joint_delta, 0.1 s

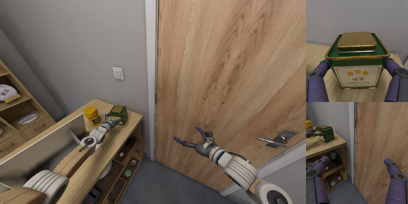R joints -12 27 -14 132 -15 -38 119, 418 -177 1044, 84 41 -34, 44 -90 0, 125, tips 0 -71 146, 0 71 147. L joints 28 13 -20 51 -2 1 110, 657 277 930, 96 -15 -26, -15 -99 0, 97, tips 0 58 147, 0 -55 147. Torso joints 613. Base. Head 0 38. Camera 102 0 1496, 79 0 -62, 0 -100 0

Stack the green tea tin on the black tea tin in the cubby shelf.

Rt500500500i500500500 L498501501512499491500485t500468498i500546493 B500500500
